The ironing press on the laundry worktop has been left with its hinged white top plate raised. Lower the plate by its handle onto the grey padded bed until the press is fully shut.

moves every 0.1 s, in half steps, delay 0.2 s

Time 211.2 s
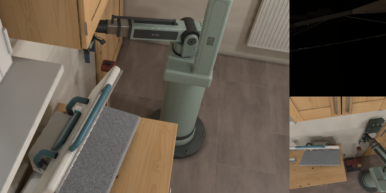C549 R443869639500600500517500599094e468814642

hold
R502500486500496500500
R504500461502490501500
R509494438502484501500
R510484426501482502500
R512472420502480507500
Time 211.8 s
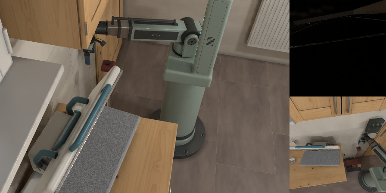C549 R444869634500600501513499599094e468814639

R511460422501478509500
R511448422501478511500
R508436421500478513500
R508430419500478513500
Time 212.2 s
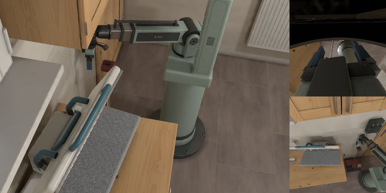C549 R446862618495600502498498600094e472810626

R508426419500478515500
R508422419500478515500
R511420418500476515500
R515420419500476515500
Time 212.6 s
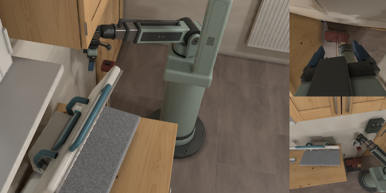C549 R448850604486599501485497599094e478799612

R519418418500476515500
R524418422500476515500
R528416423499476516500
R535418427499478516500
